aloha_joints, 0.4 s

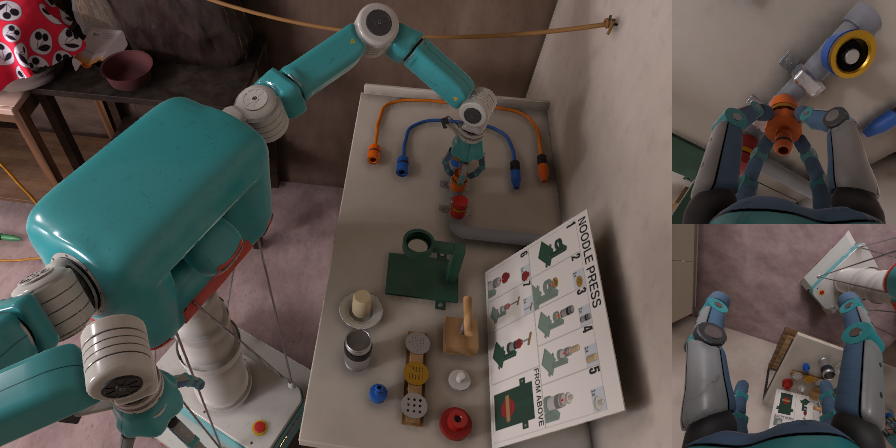R joints 127 92 -90 117 -53 102 142, 327 -329 376, 0 0 -100, 0 100 0, 126, tips 0 -73 123, 72 0 123, 0 72 123, -72 0 123. L joints 94 93 -119 83 -66 62 108, 413 597 96, 0 0 -100, -35 94 -1, 34, tips 0 24 124, 24 0 124, 0 -24 124, -24 0 124. Torso joints 402. Base. Camera 659 -439 1147, -32 54 -78, 85 52 1
[1.633, 1.626, -2.076, 1.455, -1.160, 1.076, 1.887, 0.27, 0.000, 0.024, 0.124, 0.024, 0.000, 0.124, 0.000, -0.024, 0.124, -0.024, 0.000, 0.124, 2.212, 1.612, -1.568, 2.050, -0.933, 1.776, 2.484, 1.00, 0.000, -0.073, 0.123, 0.072, 0.000, 0.123, 0.000, 0.072, 0.123, -0.072, 0.000, 0.123, 0.402, 0.000, 0.000, 0.000]

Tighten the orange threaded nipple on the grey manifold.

[1.594, 1.628, -2.023, 1.452, -1.173, 1.090, 1.277, 0.14, 0.000, 0.011, 0.118, 0.004, 0.000, 0.114, 0.000, -0.004, 0.114, -0.003, 0.000, 0.114, 2.211, 1.612, -1.568, 2.051, -0.934, 1.775, 2.483, 1.00, 0.000, -0.073, 0.123, 0.072, 0.000, 0.123, 0.000, 0.072, 0.123, -0.072, 0.000, 0.123, 0.402, 0.000, 0.000, 0.000]
